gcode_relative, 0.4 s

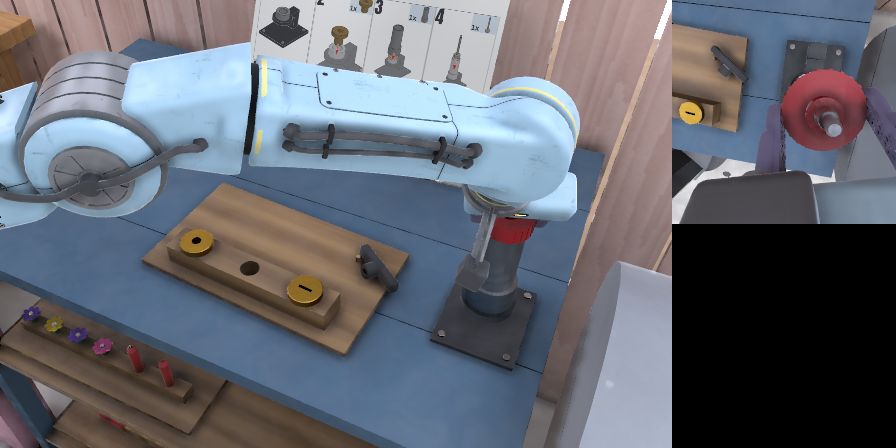R 772 -209 1007, 29 40 -87, 81 -59 0, 57. Camera 385 -581 1483, 34 63 -69, 87 -48 -1

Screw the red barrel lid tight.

G91 G1 X4.4 Y6.4 Z-0.1 A0.1 B-0.5 C-15.8 S47.4
